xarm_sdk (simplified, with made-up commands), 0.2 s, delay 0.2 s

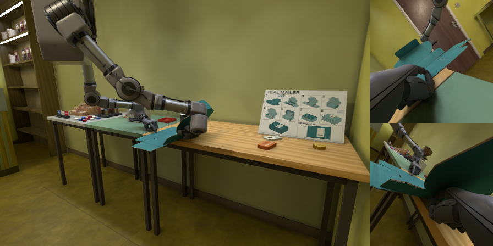R 532 -171 792, 6 40 -91, 14 90 41, 0, tips 33 78 95, 26 110 121, 5 40 64, -11 38 59, -27 36 54. L 391 170 758, 19 -40 -90, -41 80 -44, 0, tips 33 -82 90, 27 -115 119, 5 -41 64, -11 -37 59, -27 -36 54. Base. Camera 212 -1091 1110, 30 93 -21, 95 -32 -2
right.set_servo_cartesian([531.5, -170.9, 791.8, 156.0, 0.0, 171.3])
right.set_gripper_position(0)
right.move_thumb(32.8, 78.2, 94.5)
right.move_index(26.4, 110.1, 121.4)
right.move_middle(5.0, 40.2, 64.1)
right.move_ring(-11.3, 37.8, 58.7)
right.move_little(-26.8, 36.0, 54.5)
left.set_servo_cartesian([391.3, 169.6, 758.3, -153.9, -0.3, -153.3])
left.set_gripper_position(0)
left.move_thumb(32.5, -81.5, 89.9)
left.move_index(26.9, -114.7, 119.3)
left.move_middle(5.0, -40.6, 63.8)
left.move_ring(-11.2, -37.3, 58.8)
left.move_little(-26.8, -36.0, 54.5)
base.move(0.0, 0.0, 0.0)

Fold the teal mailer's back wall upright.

right.set_servo_cartesian([509.7, -143.6, 812.6, 157.8, 0.2, 166.4])
right.move_thumb(32.6, 78.4, 94.9)
right.move_index(26.3, 109.9, 120.9)
right.move_middle(5.0, 39.8, 64.4)
right.move_ring(-11.1, 37.9, 58.7)
right.move_little(-26.5, 35.6, 55.1)
left.set_servo_cartesian([390.4, 168.6, 749.9, -155.1, -0.1, -153.1])
left.move_thumb(31.6, -71.0, 101.7)
left.move_index(25.9, -102.4, 123.8)
left.move_middle(5.0, -40.4, 64.1)
left.move_ring(-11.0, -37.1, 59.1)
left.move_little(-26.5, -35.6, 55.1)
